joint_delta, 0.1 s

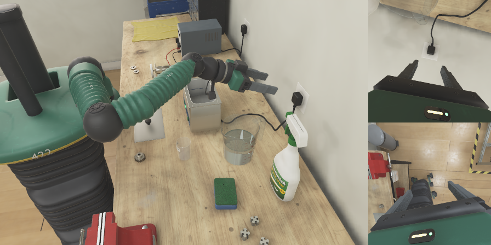R joints -1 -1 -2 105 0 76 -1, 401 -205 309, 0 0 -100, 0 -100 0, 110. L joints -6 85 -95 124 -39 -50 -67, 320 721 242, 25 89 -38, -96 27 0, 70. Torso joints 702. Base. Camera 908 203 753, -70 26 -66, 40 91 -6

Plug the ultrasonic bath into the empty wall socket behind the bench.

done
